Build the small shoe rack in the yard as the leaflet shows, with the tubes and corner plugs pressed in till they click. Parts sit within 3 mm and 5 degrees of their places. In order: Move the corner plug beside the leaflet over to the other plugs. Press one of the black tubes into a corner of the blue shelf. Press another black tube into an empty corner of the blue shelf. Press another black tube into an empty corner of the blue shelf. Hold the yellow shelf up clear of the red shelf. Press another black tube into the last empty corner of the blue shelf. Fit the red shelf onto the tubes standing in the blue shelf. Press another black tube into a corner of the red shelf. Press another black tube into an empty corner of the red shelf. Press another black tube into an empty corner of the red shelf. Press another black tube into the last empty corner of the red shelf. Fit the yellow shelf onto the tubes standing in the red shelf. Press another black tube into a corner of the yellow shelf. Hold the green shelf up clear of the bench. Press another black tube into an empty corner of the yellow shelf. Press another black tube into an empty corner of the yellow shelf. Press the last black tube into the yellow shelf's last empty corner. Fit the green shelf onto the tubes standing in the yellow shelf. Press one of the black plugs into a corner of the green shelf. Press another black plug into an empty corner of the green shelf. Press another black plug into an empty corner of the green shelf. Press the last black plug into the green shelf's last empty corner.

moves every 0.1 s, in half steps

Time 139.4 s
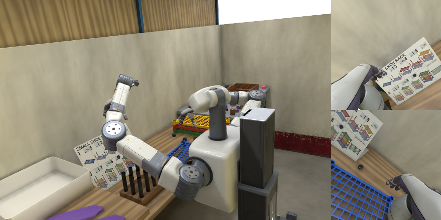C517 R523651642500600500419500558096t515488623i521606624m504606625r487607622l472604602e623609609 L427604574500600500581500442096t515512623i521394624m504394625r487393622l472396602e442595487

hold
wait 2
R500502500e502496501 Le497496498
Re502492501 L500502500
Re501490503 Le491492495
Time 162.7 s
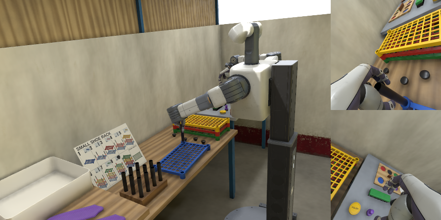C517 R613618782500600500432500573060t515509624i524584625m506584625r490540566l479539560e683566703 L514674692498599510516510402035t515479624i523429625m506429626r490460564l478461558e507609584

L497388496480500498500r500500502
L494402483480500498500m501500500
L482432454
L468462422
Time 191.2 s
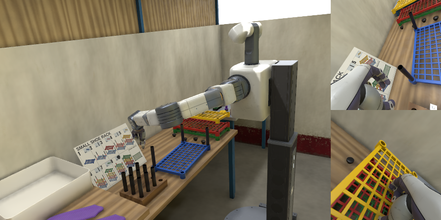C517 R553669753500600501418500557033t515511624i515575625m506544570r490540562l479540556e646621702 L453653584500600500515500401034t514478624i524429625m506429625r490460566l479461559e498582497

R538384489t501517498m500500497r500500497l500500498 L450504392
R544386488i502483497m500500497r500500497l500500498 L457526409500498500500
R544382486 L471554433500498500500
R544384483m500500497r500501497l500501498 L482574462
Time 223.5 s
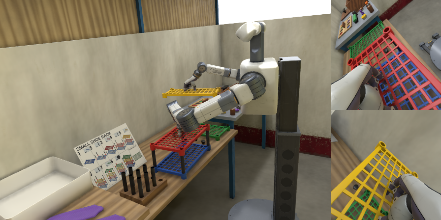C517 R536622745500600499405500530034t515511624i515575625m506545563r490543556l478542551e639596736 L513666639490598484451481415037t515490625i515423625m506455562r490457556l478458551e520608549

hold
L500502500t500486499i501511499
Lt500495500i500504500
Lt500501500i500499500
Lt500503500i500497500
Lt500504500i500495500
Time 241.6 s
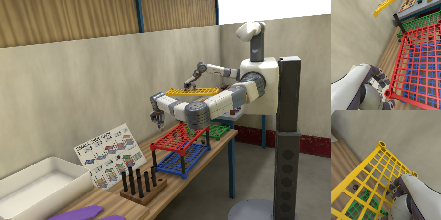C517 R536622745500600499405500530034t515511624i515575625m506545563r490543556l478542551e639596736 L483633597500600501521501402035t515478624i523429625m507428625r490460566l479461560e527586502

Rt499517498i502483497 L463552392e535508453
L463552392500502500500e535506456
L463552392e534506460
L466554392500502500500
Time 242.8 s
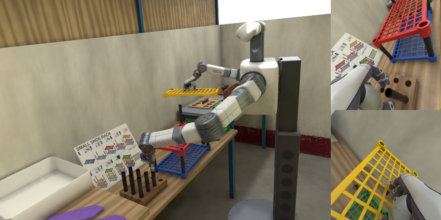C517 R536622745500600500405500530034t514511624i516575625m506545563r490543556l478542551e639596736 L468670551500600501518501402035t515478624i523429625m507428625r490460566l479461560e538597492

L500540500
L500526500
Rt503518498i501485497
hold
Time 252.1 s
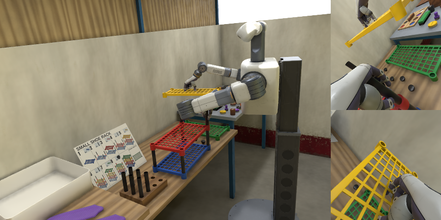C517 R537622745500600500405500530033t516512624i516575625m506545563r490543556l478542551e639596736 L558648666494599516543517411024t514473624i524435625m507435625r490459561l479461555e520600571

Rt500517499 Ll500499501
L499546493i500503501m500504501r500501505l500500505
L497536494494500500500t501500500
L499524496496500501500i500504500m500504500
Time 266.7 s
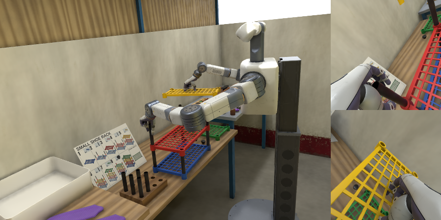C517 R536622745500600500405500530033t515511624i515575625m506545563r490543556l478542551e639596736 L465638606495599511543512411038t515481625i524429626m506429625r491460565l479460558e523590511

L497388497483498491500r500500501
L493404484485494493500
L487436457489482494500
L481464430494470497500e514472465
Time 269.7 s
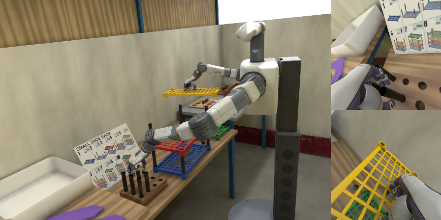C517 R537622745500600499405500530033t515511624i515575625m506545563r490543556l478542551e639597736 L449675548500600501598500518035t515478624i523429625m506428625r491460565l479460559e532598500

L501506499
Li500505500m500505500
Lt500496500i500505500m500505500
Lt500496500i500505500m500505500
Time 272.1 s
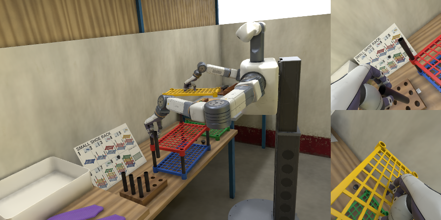C517 R537622745500600499405500530033t515511624i515575625m506545563r490543556l478542551e639597736 L478629563499600500580500441014t515468624i524440625m506440625r490458556l478459551e545580481

L561472533501542499500e510484490
L566480534501544499500
L567486536500544500500
Rt502517499 L568492537500542500500
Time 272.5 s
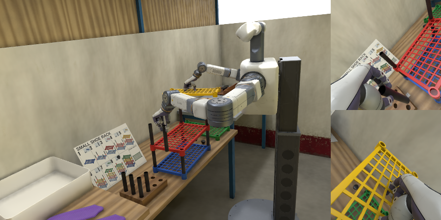C517 R537622745500600499405500530033t515511624i515575625m506545563r490543556l478542551e639596736 L490625570500600500560501420014t515468624i524440625m506440625r490457556l478458551e547577480

L568496537500542500500
L570500539500542497500
L568504537500540497500
L557506531500532500500
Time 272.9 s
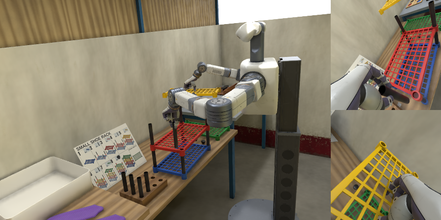C517 R537622745500600499405500530034t516511624i515575625m506545563r490543556l478542551e639596736 L503624578500600500535500406014t515468624i524440625m506440625r490457556l478459551e546578480

L542504521500522500500
L522502512500512500500
hold
hold
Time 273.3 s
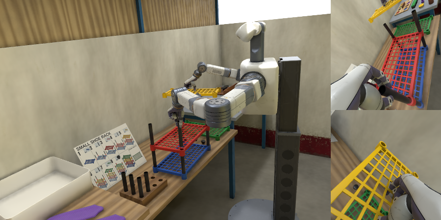C517 R537622745500600499405500530034t516511624i515575625m506545563r490543556l478542551e639596736 L509625580500600500525500403014t515468624i524440625m506440625r490457556l478459551e545579481

L499500499501500499500
hold
hold
L501500499
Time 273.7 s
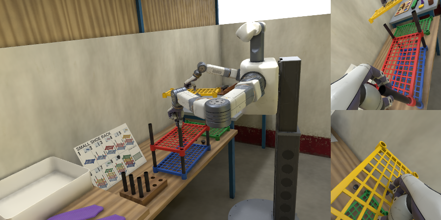C517 R536622745500600499405500530034t516511624i515575625m506545563r490543556l478542551e639596736 L509625580500600501525500403014t515468624i524440625m506440625r490457556l478458551e545579481

Rt500517498 L503506500
L506516500503500500500
L506522500504500502500
L503524497
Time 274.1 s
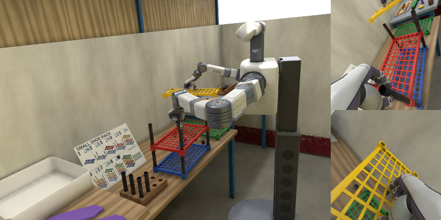C517 R536622745500600499405500530034t515511624i515575625m506545563r490543556l478542551e639596736 L510628580500600502525502403014t515468624i524440625m506440625r490457556l478459551e546579480

L501524499
L500524500
L500520500
L500512500
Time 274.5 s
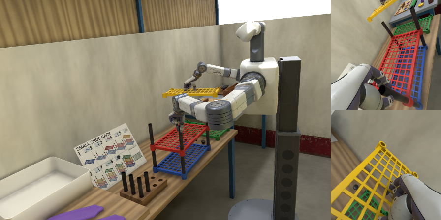C517 R536622745500600499405500530034t515511624i515575625m506545563r490543556l478542551e639596736 L510632580500600502525502403014t515468624i524440625m506440625r490457556l478459551e546580480

hold
hold
hold
L500512500504500502500t501490497i499505498m500505498
L500528500510500502500t500499500i500501500m500501500
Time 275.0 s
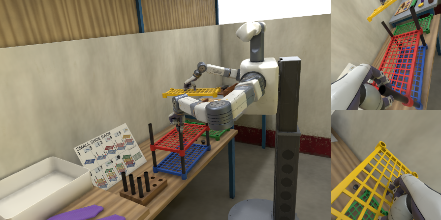C517 R536622745500600499405500530034t515511624i515575625m506545563r490543556l478542551e639596736 L510633581499600503525503403014t515469624i524440625m506439625r490457556l478459551e547581480

L500556497518500505500t500502500i500498500m500498500
L500578494524500505500t500504500i500496500m500496500
L499584493518500505500
L499568496507500502500
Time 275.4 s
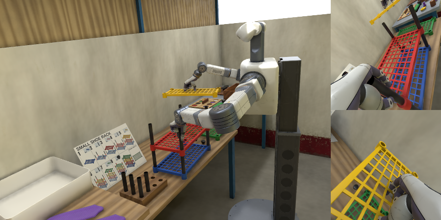C517 R537622745500600499405500530034t515511624i515575625m506545563r490543556l478542551e639596736 L509646580497599516525516404021t515472624i524436625m506436625r490457556l478458551e550584478

L501550499497500500500i500498500m500498500r500502502l500501501
L503546494493500498500r500501504l500501503
L503548492r500502507l501503504
Li500499500l501501505
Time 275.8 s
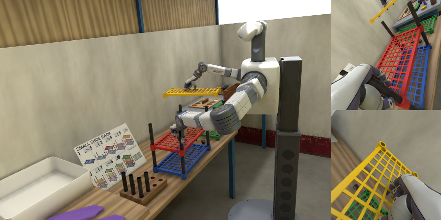C517 R538622745499600499405500530034t515511624i515575625m506545563r490543556l478542551e639596736 L509648581495598516525517405024t515473624i524435625m506434625r490458560l478460554e550585478

Lr500500504
Lr500500502l500501503
Lr500500502l500500502
L502540496t500496500i500504500m500505500r500501503l500500502
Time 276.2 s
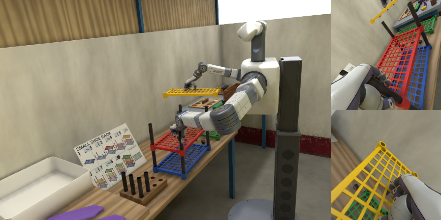C517 R537622745500600499405500530034t515511624i515575625m506545563r490543556l478542551e639596736 L509648581495598517525518405024t515473624i524434625m506434625r490459564l479461558e550585478

L502530496494500497500
L500518497497500497500i500504500m500505500
L500506497499500499500t500501500i500504500m500505500
L501500499i500504500m501500500
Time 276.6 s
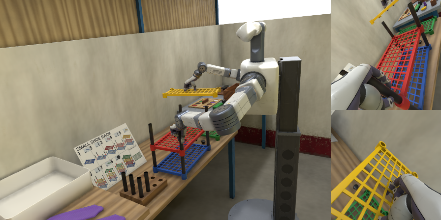C517 R537622745500600499405500530034t515511624i515575625m506545563r490543556l478542551e639597736 L509648581496598517525517405018t515472624i524439625m506439626r490460566l479461559e550585478

L500498500500500500500i500504500m500500499
L500496500t500497500i500501500m500503499e499490499
L499492499t501491498i499503499m500506498r500500498l500500499
L500490500t501489497i499504498m500507497r500500497l501500497
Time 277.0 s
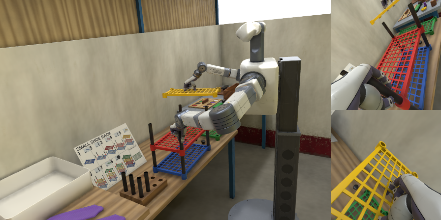C517 R536622745500600499405500530034t515511624i515575625m506545563r490543556l478542551e639596736 L509647581496598517525518405017t515471624i524440626m506439626r490460566l479461559e550584478

L500492500m500507497
Lt501491498r500500497
Lr500500497l501499498
Ll500500498
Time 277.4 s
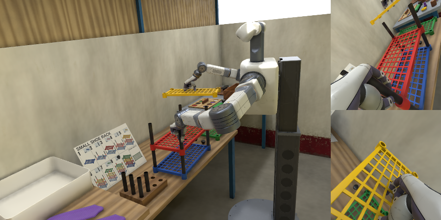C517 R536622745500600499405500530034t515511624i515575625m506545563r490543556l478542551e639596736 L509646581496598517525517405016t515470624i524440625m507439626r490460562l479460555e550583478

R499498496500498500500 Lt500493498i499503499m499505498
R495492477500492500500 L501502499t500498500i500501500m500502500r500500501l500500501
R490482452500484500500 L501506499t500501500i500499500m500499500
R482472420500472500500 Lt500503500i500497500m500497500
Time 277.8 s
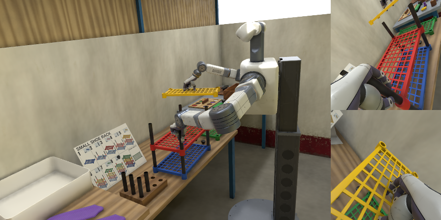C517 R535620740500600500403500523034t515511624i515575625m506545563r490543556l478542551e638597736 L509647581496599517525517405018t515472624i524439625m507438626r490460562l479460556e550584478

R477468398500464500500 L499498499t500505500i500495500m500495500l500500501
R473468385500460500500 L500476500496500498500t500509500i500490500m500489499r500500502l500500502
R472474380500460500500 L500452500492500497500t500505500m500492499
R472480378500460500500 L500420503486500497500t500502500r500500502l500500502
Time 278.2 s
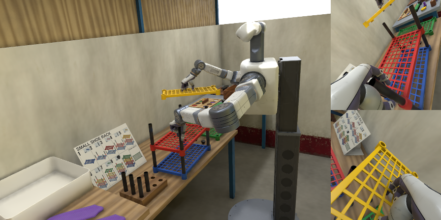C517 R530615718500600500400500497034t515511624i515575625m506545563r490543556l478542551e629601735 L509641580497599513525514404035t515479624i524430625m507429625r490460564l479460558e550583478

R472486380499460499500 L500398503483500497500r500500502
R472490378499458499500 L496394501482500495500l500500501
R470494379500458500500 L490408496482500495500l500500501
R472498378500460500500t499517498 L472444480487502495500
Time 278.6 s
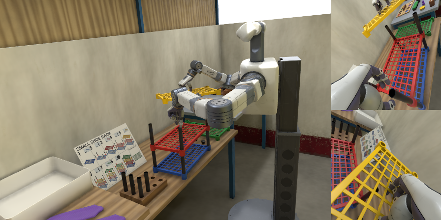C517 R524613694500600500405500470034t515511624i515575625m506545563r490543556l478542551e614605731 L508622580499600502525502403035t515478624i524429625m507428625r490460566l478460559e546579480

R470502379500460500500 L454478463
R472504378500460500500 L433510445499502499500
R472504375500460500500 L418526431500502500500
R472504378500460500500 L411534424e506500494
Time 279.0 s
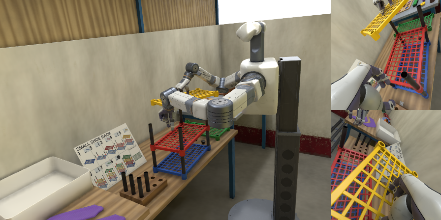C517 R519614670500600501416501446034t514511624i515575625m506545563r490543556l478542551e598609724 L495624569501600500524500403035t515478624i524429625m507428625r490460566l478460559e547578480

R472504380499460499500t502517498 L411536424500504500500
R472504378499460499500 L410536426
R470504379500460500500 L411540427
R472512380500460500500 L415552431500502503500
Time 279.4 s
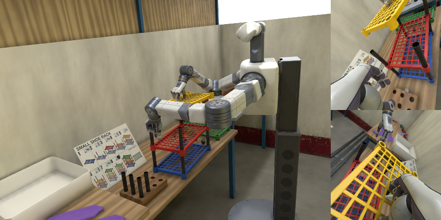C517 R513615647501600501434501425033t515511624i515575625m506545563r490543556l478542551e582610712 L478631555501600501522500402035t515478624i524429625m507428625r490460566l478460559e545580481

R474520389500462500500 L422564436499504501500
R481526413500470500500 L432578443
R487524440499478501500 L439588450500502500500
R494516470499488501500 L450600459500502503500
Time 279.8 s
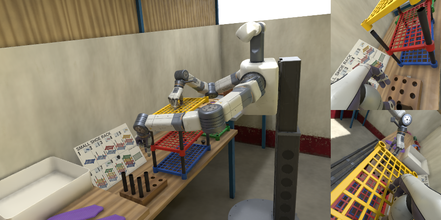C517 R510620631501600501450501414033t515512624i515575625m506545563r490543556l478542551e572611701 L465647544501600501520500402035t515478624i524429625m507428625r490460566l478460559e540585486

L461604468500504503500e474538536
R500500500 L474602478
L486592488
L496578496
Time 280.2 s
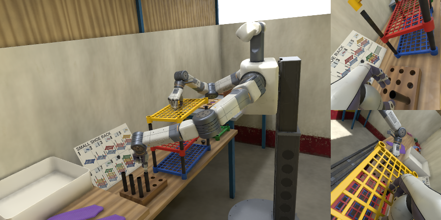C517 R510620631500600501450501413033t515512624i515575625m506545563r490543556l478542551e572612700 L460666540500600501518501402035t515478624i524429625m507428625r490460566l478460559e536593493

L499560499
L500546500
L500538500
L501524501
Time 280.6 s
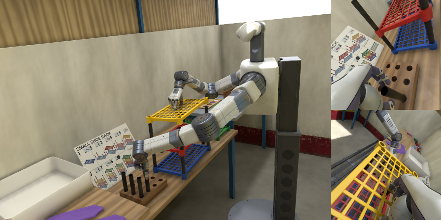C517 R510620631500600501450501413033t515512624i515575625m506545563r490543556l478542551e572612700 L460675540500600501518501402035t515478624i524429625m507428625r490460566l478460559e535598496

hold
hold
hold
Rt502517499
hold
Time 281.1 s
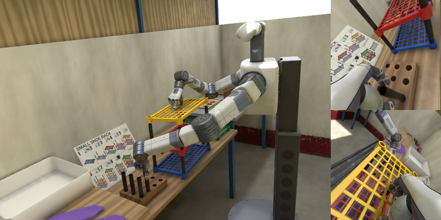C517 R510620631500600501450501413033t515511624i515575625m506545563r490543556l478542551e572612700 L460675540500600500518501402035t515478624i524429625m507428625r490460566l478460559e535599497

R500500503
hold
R503498503
hold
